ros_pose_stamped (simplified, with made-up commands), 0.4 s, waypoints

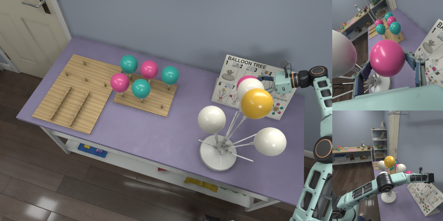R 667 222 335, -8 83 -56, 97 -6 -24, 99. Base. Camera -66 442 1225, 48 11 -87, 30 -95 5
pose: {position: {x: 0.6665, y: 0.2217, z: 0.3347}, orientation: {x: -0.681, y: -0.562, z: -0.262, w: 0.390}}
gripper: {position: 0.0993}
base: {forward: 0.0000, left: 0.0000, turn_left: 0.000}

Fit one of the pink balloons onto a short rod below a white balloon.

pose: {position: {x: 0.6625, y: 0.2301, z: 0.3310}, orientation: {x: -0.680, y: -0.562, z: -0.262, w: 0.392}}
gripper: {position: 0.0947}
base: {forward: -0.0002, left: 0.0011, turn_left: 0.000}
